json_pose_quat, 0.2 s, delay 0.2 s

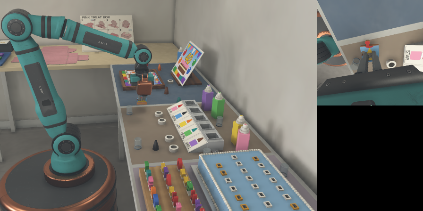R 441 -48 64, 0 0 -100, 99 -14 0, 12. Base. Camera -8 -1494 710, 32 85 -41, 94 -34 2
{"arm": {"position": [0.441, -0.048, 0.064], "rotation": [0.001, 0.755, 0.655, 0.001], "gripper": 0.012}, "base": [0.000, 0.000, 0.000]}

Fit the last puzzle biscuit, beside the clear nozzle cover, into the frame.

{"arm": {"position": [0.478, 0.038, 0.095], "rotation": [0.001, 0.659, 0.752, -0.001], "gripper": 0.010}}
